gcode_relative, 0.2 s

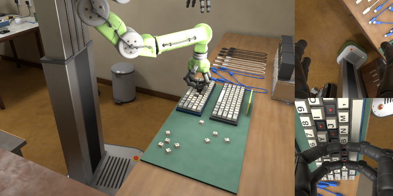R 461 67 846, 3 13 -99, -97 24 0, 3, tips 18 -10 132, 18 10 132, -18 9 130, -18 -9 131. L 425 476 1115, 0 0 -100, 56 -83 0, 126, tips 18 74 147, 18 -74 147, -18 -74 147, -18 74 147. Base. Camera 429 -938 1378, -17 84 -52, 98 20 0

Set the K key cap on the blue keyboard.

T1 G91 G1 X-0.3 Y-0.1 Z0.2 A0.0 B0.0 C0.0 S2.9
T2 G91 G1 X-0.7 Y-0.2 Z0.4
